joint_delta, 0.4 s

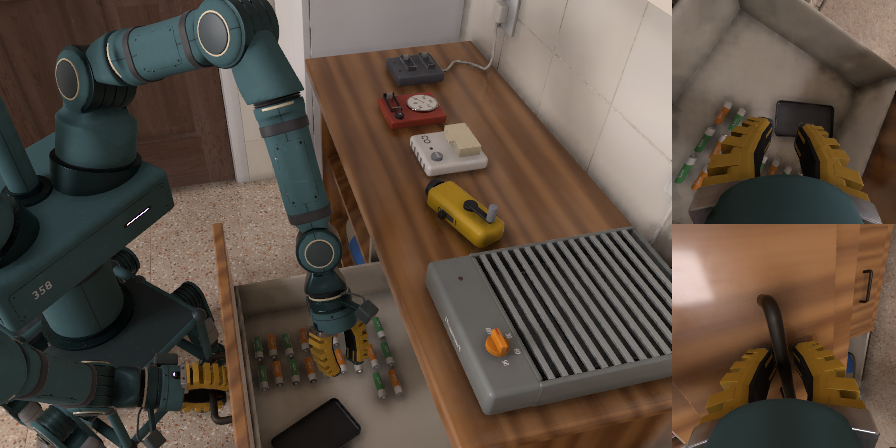R joints 19 67 2 123 130 62 62, 501 -63 100, 66 66 -34, -24 -24 -94, 22. L joints -6 59 -6 95 39 3 118, 656 65 138, 41 -29 -86, -41 -90 11, 27. Torso joints 13. Camera 936 -396 944, -39 62 -68, 85 53 0

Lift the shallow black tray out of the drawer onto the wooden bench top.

R500500500500499500500498 L538590533425496475476498
